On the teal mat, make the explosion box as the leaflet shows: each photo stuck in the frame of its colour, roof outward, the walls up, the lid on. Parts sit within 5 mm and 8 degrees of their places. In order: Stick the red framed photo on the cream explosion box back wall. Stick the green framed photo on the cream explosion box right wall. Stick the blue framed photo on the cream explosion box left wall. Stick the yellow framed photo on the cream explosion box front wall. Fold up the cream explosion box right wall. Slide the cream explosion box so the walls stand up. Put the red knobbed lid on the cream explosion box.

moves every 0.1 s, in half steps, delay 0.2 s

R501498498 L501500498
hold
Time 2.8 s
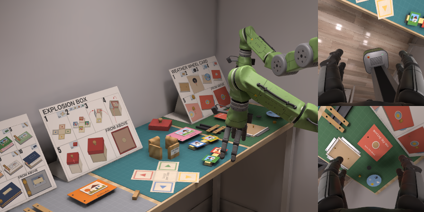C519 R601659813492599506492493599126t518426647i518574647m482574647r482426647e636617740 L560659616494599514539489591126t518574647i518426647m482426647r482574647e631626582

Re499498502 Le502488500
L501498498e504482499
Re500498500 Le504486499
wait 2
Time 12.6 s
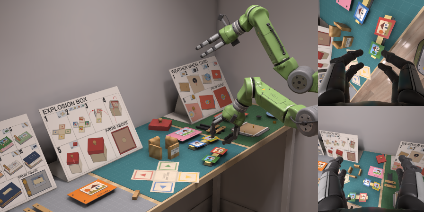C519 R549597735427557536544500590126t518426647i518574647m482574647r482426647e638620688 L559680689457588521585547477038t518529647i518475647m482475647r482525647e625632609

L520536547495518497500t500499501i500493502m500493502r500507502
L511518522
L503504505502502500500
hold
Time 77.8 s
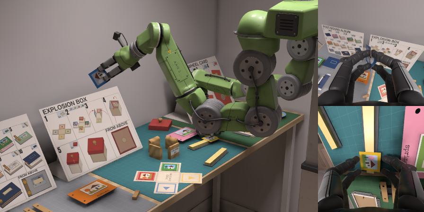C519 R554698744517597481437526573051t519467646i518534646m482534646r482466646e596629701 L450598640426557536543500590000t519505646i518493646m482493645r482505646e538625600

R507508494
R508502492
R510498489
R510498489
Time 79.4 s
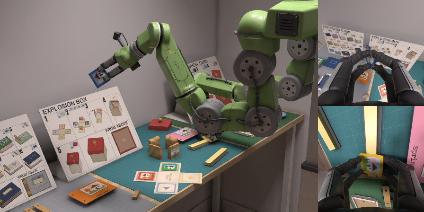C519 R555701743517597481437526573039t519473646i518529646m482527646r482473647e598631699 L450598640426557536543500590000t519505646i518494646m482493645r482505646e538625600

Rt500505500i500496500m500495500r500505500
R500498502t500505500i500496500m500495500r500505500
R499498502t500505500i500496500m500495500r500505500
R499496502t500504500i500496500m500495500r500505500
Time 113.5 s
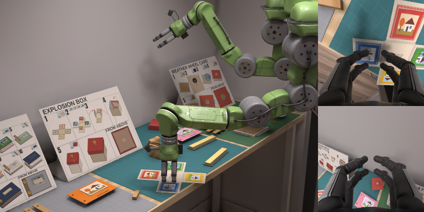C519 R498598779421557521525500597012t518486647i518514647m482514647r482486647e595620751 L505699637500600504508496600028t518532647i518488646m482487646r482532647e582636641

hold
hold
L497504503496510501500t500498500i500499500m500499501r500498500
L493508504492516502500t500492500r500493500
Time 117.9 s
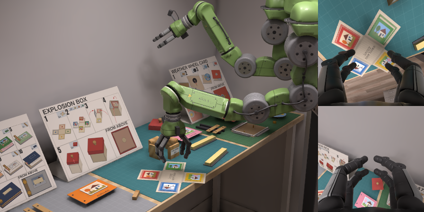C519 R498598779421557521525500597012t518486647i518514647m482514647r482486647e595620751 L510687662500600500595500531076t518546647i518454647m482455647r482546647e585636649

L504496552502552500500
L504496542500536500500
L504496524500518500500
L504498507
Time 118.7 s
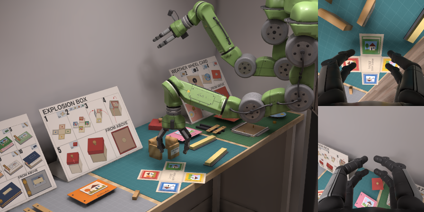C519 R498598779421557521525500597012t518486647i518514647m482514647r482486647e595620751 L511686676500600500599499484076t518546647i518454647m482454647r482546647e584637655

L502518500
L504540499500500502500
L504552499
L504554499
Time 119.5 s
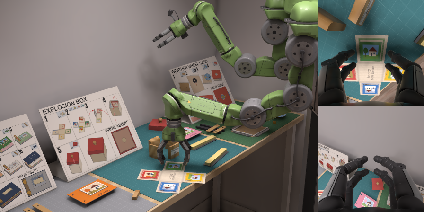C519 R497598779421557521525500597012t518486647i518514647m482514647r482486647e595621751 L511700676500600500599500484076t518546647i518454647m482454647r482546647e585643655

L502516500
L502516500500500502500
hold
L501502498
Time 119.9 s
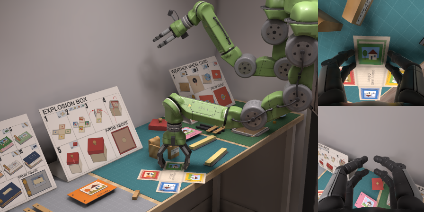C519 R498598779421557521525500597012t518486647i518514647m482514647r482486647e595621751 L511704676500600500599500484076t518546647i518454647m482454647r482546647e585644654

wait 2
Lt500495500i500505500m500506500r500494500
Lt500489500i500511500m500511500r500489500
Lt500488500i500512500m500512500r500488500
Lt500488500i500512500m500499500r500488500
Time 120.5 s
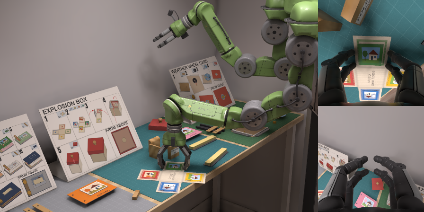C519 R498598779421557521525500597012t518486647i518514647m482514647r482486647e595621751 L511704676499600500599501484074t518545647i518455647m482455647r482546646e586645654

Lt500498499i500503499m500503499r500496500
L502502500t500495499i500508499m500508499r500492500
Lr500493499e501516498
hold
hold
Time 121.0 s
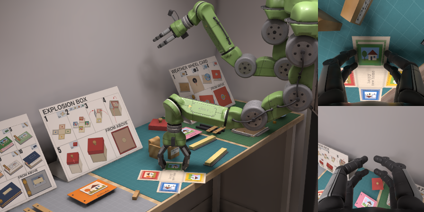C519 R498598779421557521525500597012t518486647i518514647m482514647r482486647e595621751 L511704676499600500599501484065t518539647i518458647m482458647r482542647e586645654

hold
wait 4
L504492499
L504478499498500500500
L502462500496500501500
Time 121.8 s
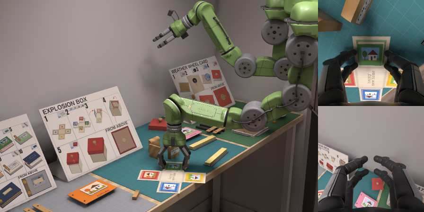C519 R498598779421557521525500597012t518486647i518514647m482514647r482486647e595621751 L511704676499600500599501484065t518539647i518458647m482459647r482542646e585645654

L502454501494500501500
L502458501494500499500
L502466500
L502476500498500499500
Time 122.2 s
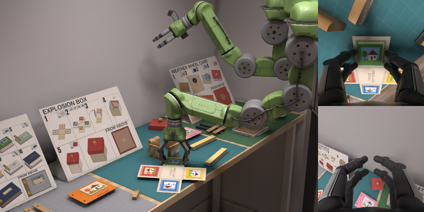C519 R497598779421557521525500597012t518486647i518514647m482514647r482486647e595620751 L511698676498600497599501484065t518539647i518458647m482459647r482542646e586643655

hold
hold
hold
L502474501503516503500
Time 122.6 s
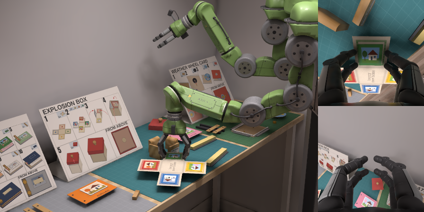C519 R498598779421557521525500597012t518486647i518514647m482514647r482486647e595621751 L511693676499600495599500484065t518539647i518458647m482459647r482542646e585641656

L503452505506534509500
L506442509509546510500
L507444513509552512500
L506448515508554515500
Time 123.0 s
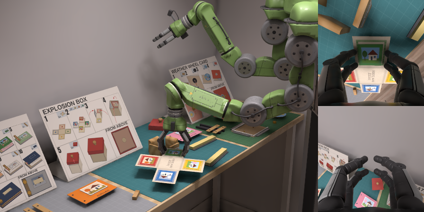C519 R497598779421557521525500597012t518486647i518514647m482514647r482486647e595620751 L511688677496600498596504472065t518539647i518458647m482459647r482542646e586641655

L506452515506554515500
L506456515504554517500
L506458515504554517500
L506460515503554520500
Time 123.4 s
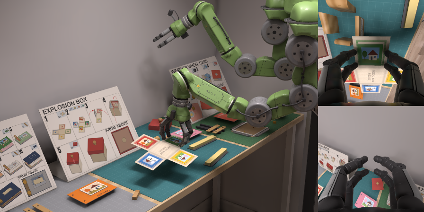C519 R498598779421557521525500597012t518486647i518514647m482514647r482486647e595620751 L512676680486599507577515438065t518539647i518458647m482459647r482542646e590641654

L506460515501554522500
L508462515499552523500
L508462517497552523500
L508464517495552524500
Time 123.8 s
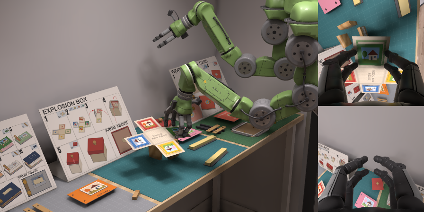C519 R498598779421557521525500597012t518486647i518514647m482514647r482486647e595620751 L513668684476596517542526413065t518539647i518458647m482459647r482542646e593643653

L506462517496550526500
L506460517494550528500
L506460517493550529500
L507458519493548531500
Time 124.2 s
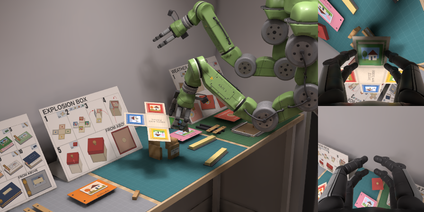C519 R498598779421557521525500597012t518486647i518514647m482514647r482486647e595620751 L514659688467591526501528404065t518539647i518458647m482459647r482542646e596645652

L507454521491546531500
L508452523490546533500
L508450525490544533500
L508452523490536527500
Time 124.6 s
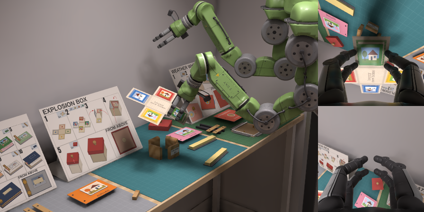C519 R498598779421557521525500597012t518486647i518514647m482514647r482486647e595620751 L514650693458584535461518410065t518539647i518458647m482459647r482542646e597647652

L507458519493526520500
L505476511497514511500
hold
hold
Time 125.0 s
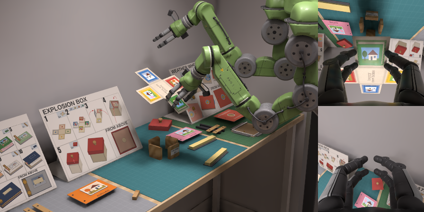C519 R498598779421557521525500597012t518486647i518514647m482514647r482486647e595620751 L515640698452577542436501423065t518539647i518458647m482459647r482542646e596647653

hold
L501526498497500495500
L500556500491500490500
L497580503483500481500
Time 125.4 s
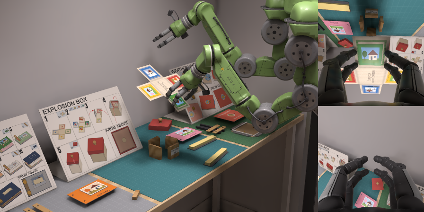C519 R498598779421557521525500597012t518486647i518514647m482514647r482486647e595620751 L516640698452577542435500424065t518539647i518458647m482459647r482542646e596647653

L495592505477498475500
L495598505474498469500
L495600505474500467500
L497596505476500471500
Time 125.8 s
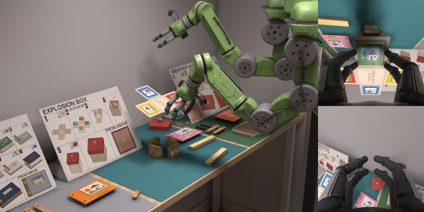C519 R498598779421557521525500597012t518486647i518514647m482514647r482486647e595620751 L515658699465589530435500424065t518539647i518458647m482459647r482542646e595648655

L497590503477500475500
L499574502483500481500
L500556502489500488500
L500540500492500492500
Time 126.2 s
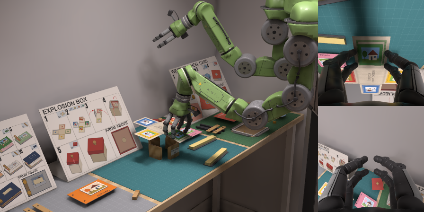C519 R497598779421557521525500597012t518486647i518514647m482514647r482486647e595621751 L514679700485598513435500424065t518539647i518458647m482459647r482542646e589646659

L500526500494500491500
L500516500494500491500
L498512500491500490500
L499506502491500490500
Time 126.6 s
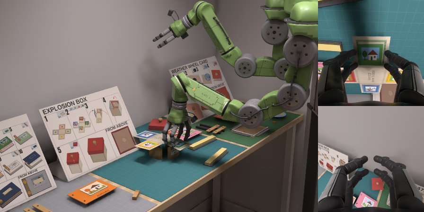C519 R498598779421557521525500597012t518486647i518514647m482514647r482486647e595621751 L514688700493599507435500424065t518539647i518458647m482459647r482542646e586646662

L500504502492500492500
L502500500495500495500
L501498498
hold
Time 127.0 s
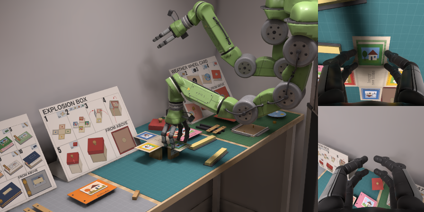C519 R497598779421557521525500597012t518486647i518514647m482514647r482486647e595621751 L514690700500600500435500424065t518539647i518458647m482459647r482542646e581643665

hold
hold
Lt500496499r500493500
Lt500505502i500499502m500499502r500502502
Lt500522503i500481503m500481503r500519503
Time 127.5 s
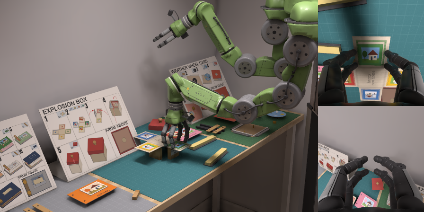C519 R498598779421557521525500597012t518486647i518514647m482514647r482486647e595621751 L514689700500600500435500424065t518539647i518458647m482459647r482542646e581642665

Lt500533500i500470500m500470500r500529500
Lt500525498i500472497m500471498r500527498
Lt500514497r500515497
hold
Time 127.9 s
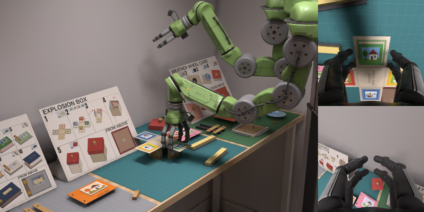C519 R498598779421557521525500597012t518486647i518514647m482514647r482486647e595621751 L513689700500600500435500424102t518560650i518442650m482443650r482559649e581642665

hold
Li500499500
hold
hold
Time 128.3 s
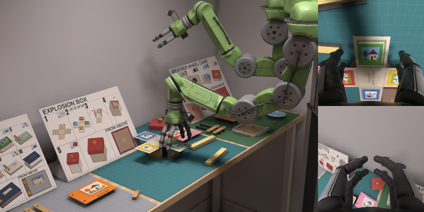C519 R498598779421557521525500597012t518486647i518514647m482514647r482486647e595621751 L513689700500600500435500424126t518574647i518427646m482426647r482574647e581642665

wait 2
L502494500
L502490500
L501484498
L501478498500498500500
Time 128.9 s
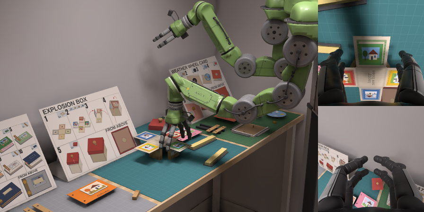C519 R498598779421557521525500597012t518486647i518514647m482514647r482486647e595621751 L513689700500600500435500424126t518574647i518426647m482425647r482574647e581642665

L499474496496486499500
L494474491492474500500
L485474489486460501500
L480478486484452502500
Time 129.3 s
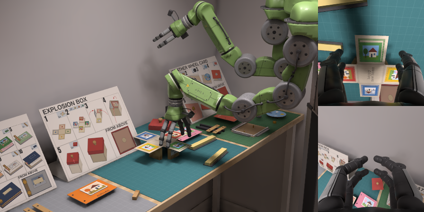C519 R498598779421557521525500597012t518486647i518514647m482514647r482486647e595621751 L513685700500600499438499421126t518574647i518426647m482425647r482574647e580640666

L477480483483448504500
L477482481481446505500
L477484483483448506500
L479486482483454508500
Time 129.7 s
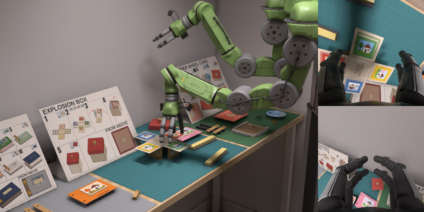C519 R498598779421557521525500597012t518486647i518514647m482514647r482486647e595621751 L509680697501599488468489406126t518574647i518426647m482425647r482574647e575633669

L482488484487464507500
L485490487491476506500
L491492490495488505500
L499496494499496502500
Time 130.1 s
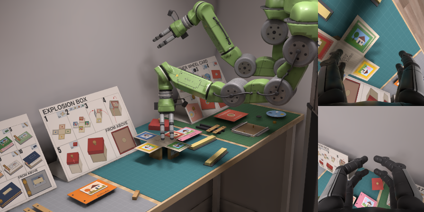C519 R497598779421557521525500597012t518486647i518514647m482514647r482486647e595621751 L504678694502597476502476403126t518574647i518426647m482425647r482574647e570627672

hold
hold
L496516501
L489534505
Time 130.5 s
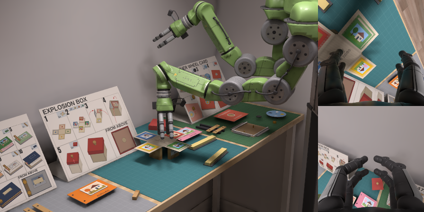C519 R498598779421557521525500597012t518486647i518514647m482514647r482486647e595621751 L502677692502597474508474404126t518574647i518426647m482426647r482574647e569626672

L491536504500502500500
L494530501
L503526497
L511520495
